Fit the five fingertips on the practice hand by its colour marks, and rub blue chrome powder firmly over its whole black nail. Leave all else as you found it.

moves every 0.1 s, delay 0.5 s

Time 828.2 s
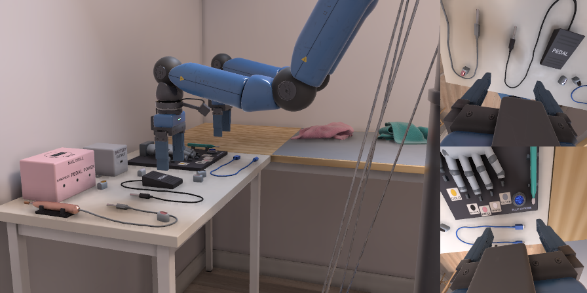C512 R500574658500600500529500596094e568522618 L466574548500600500528500596094e537522512

hold
B502499499
B506497496
B512494492
B517491488
B522489485
B526487483
B529486481
R500500500 L500500500 B531485480
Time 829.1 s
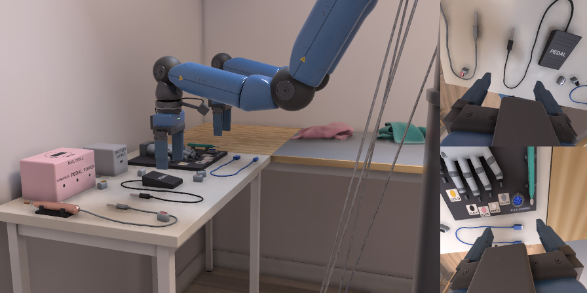C512 R499573661500600500530500595094e567522621 L464573551500600500530500595094e535522515

B531484479
B530484479
B528485481
B526487483
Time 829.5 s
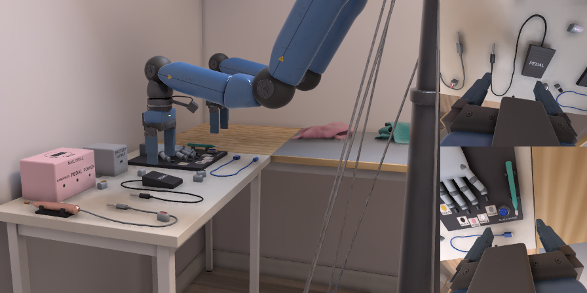C512 R497574674500600500534500594094e564522628 L457574566500600500534500594094e527522524

B522489485
B517492488
B512494491
B507497495
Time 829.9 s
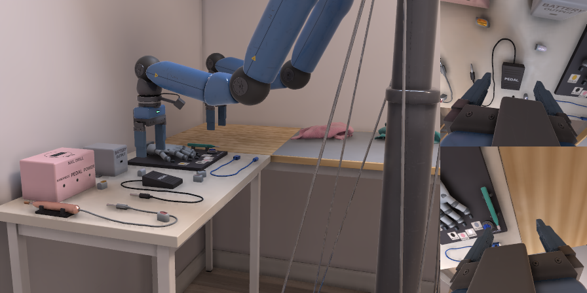C512 R494574694500600500541500591094e557522645 L447574589500600500541500591094e513522544

hold
hold
L500501499500493500460
L499503501500485500460
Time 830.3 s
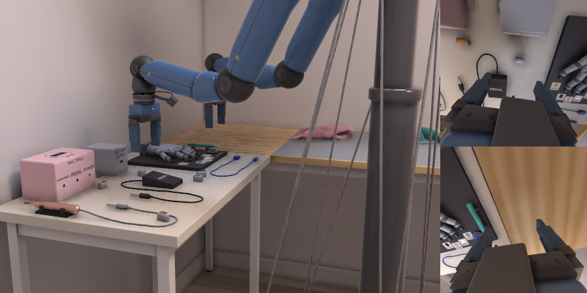C512 R494574704500600500544500590094e555522653 L442574601500600500544500590094e506522554

L498505504500475500460
L497507505500467500500
L496508504500463500500
L497509503500461500460
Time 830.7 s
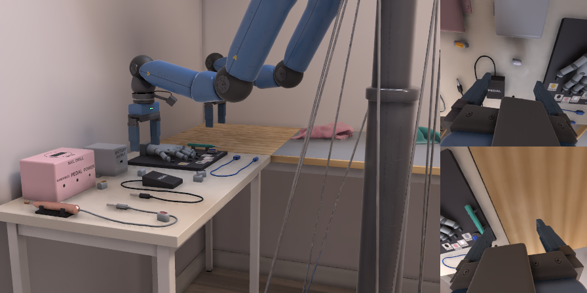C512 R494574704500600500544500590094e555522653 L442574601500600500540500592094e506522554

L498509503501460501500
L498508503501460501500
L498509503500460500500
L497509504500461500500
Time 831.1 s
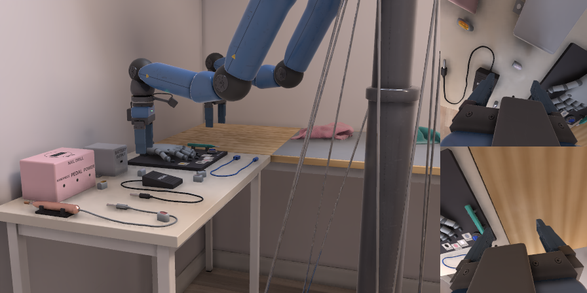C512 R494574705500600500544500590094e555522653 L440577603500600500494500600065e504521556

L497508504500464500500
L498507502500470500500
L498508502500481500500
L498509503500491500500
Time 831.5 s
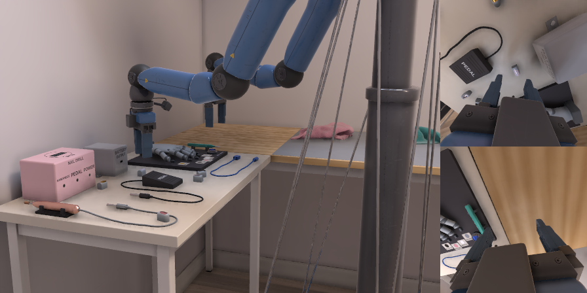C512 R494574704500600500544500590094e555522653 L440581605500600500438500578040e503521557

L499506502
hold
hold
hold
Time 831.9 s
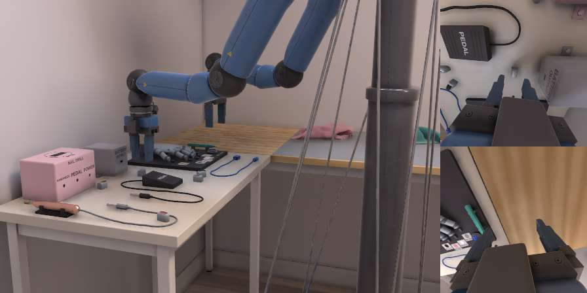C512 R494574705500600500544500590094e555522653 L438585606500600500411500546040e502520558

L500506498501500500488
L501513497501499500500
L501516497
L500515499
L500510500
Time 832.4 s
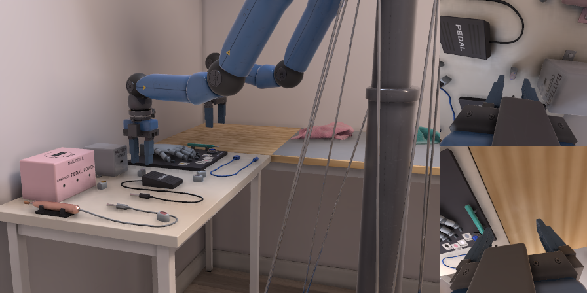C512 R494574705500600500544500590094e555522653 L438587607500600500409500542040e501519559

L501506500
hold
hold
L500499500500500500472
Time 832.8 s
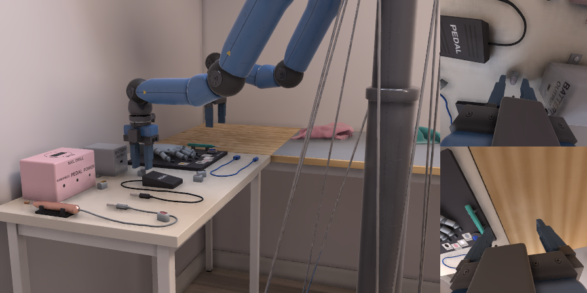C512 R494574704500600500544500590094e555522653 L438592606500600501409500541028e501519558

hold
L500500500
hold
hold
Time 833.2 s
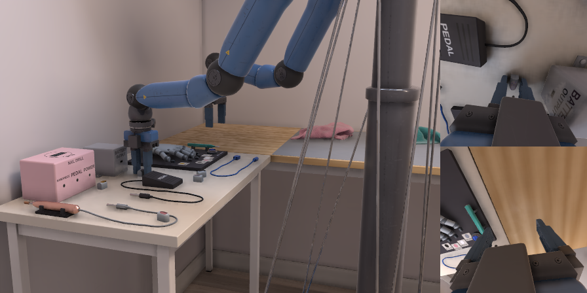C512 R494574705500600500544500590094e555522653 L438595606500600501409500541028e501519558

hold
hold
hold
hold
hold
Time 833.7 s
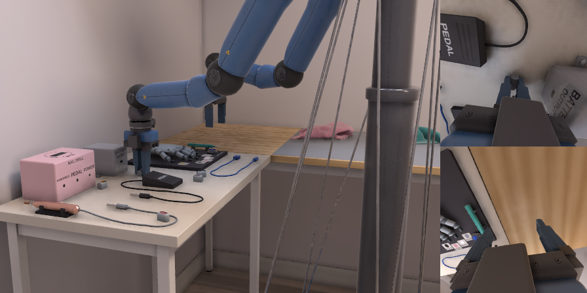C512 R494574704500600500544500590094e555522653 L438595606500600501409500541015e501519559

hold
L500499501
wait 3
L500490499
L502478501500502501500
L508468507500513500500
L515463516499525500500
L525473528499532500500
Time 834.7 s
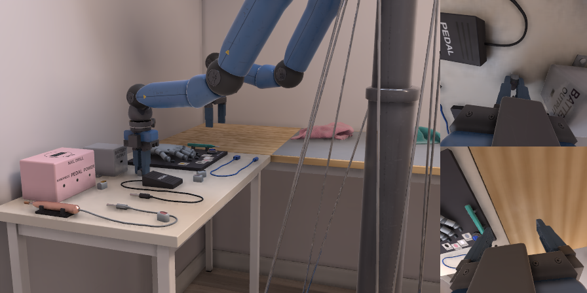C512 R494574704500600500544500590094e555522653 L438595606500600501409500541015e500518559

L535488538500535500500
L538497543500536500500
L539499543500536499500
L538500543500535499500
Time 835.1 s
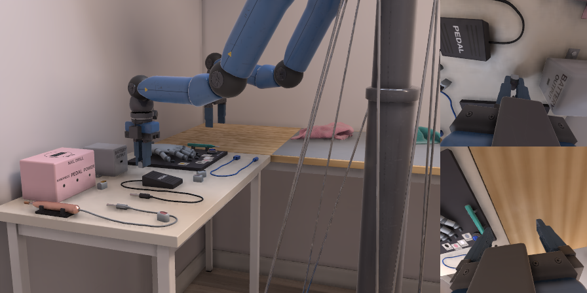C512 R494574704500600500544500590094e555522653 L440584608500600501415499553015e504520559

L538500542500535500500
L539500542500536500500
L537501541501535500500
L531509535501529500500
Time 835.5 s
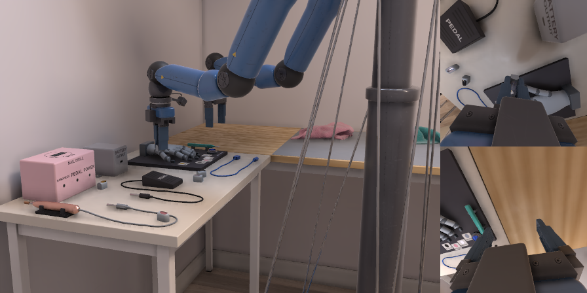C512 R494574704500600500544500590094e555522653 L454579622499600500449499586015e508520563

L524517527500521500500
L513519515500511500500
L504516504
L500510500
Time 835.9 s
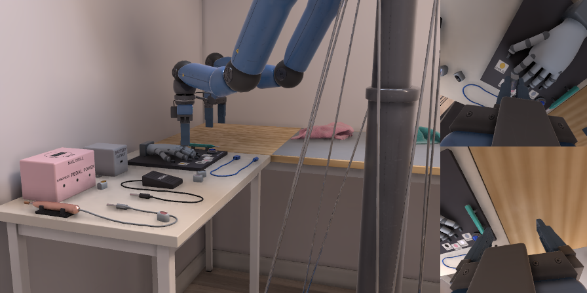C512 R494574704500600500544500590094e555522653 L473579643500600500509500600015e514516575

hold
L500499499500500500500
hold
hold
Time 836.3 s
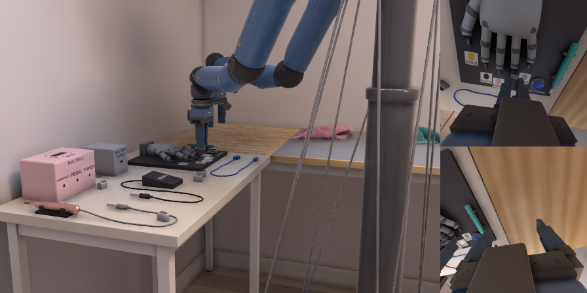C512 R494574705500600500544500590094e555522653 L482586653499600500535501594015e515512582

hold
L498501498
L496502496
L496503497
